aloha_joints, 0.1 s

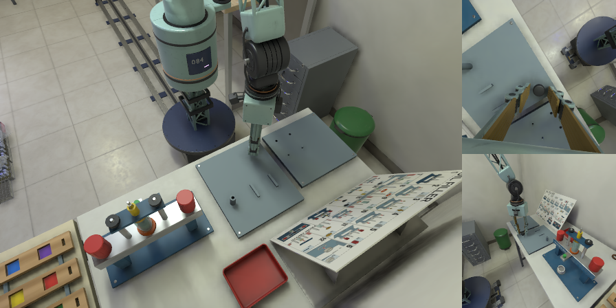R joints 6 39 116 0 25 124, 709 -74 39, 0 0 -100, -76 65 0, 52. Torso joints 153. Base. Camera 1126 -412 764, -48 28 -83, 50 86 0
[0.109, 0.679, 2.024, 0.003, 0.439, 2.161, 0.29, 0.153, 0.000, 0.000, 0.000]

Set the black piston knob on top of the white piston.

[0.109, 0.681, 2.026, 0.002, 0.432, 2.161, 0.29, 0.153, 0.000, 0.000, 0.000]
